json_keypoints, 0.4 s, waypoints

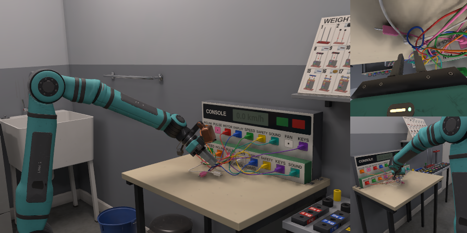R 786 -83 63, 54 -51 -67, 68 73 0, 27. Camera 67 -1405 531, 38 91 -18, 92 -39 -4
{"arm": {"points": [721.1, -22.1, 142.9, 770.3, -100.3, 62.9, 802.3, -66.2, 62.9]}}

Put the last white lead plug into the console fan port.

{"arm": {"points": [718.6, -17.4, 140.2, 767.5, -95.3, 59.7, 799.5, -61.2, 59.6]}}
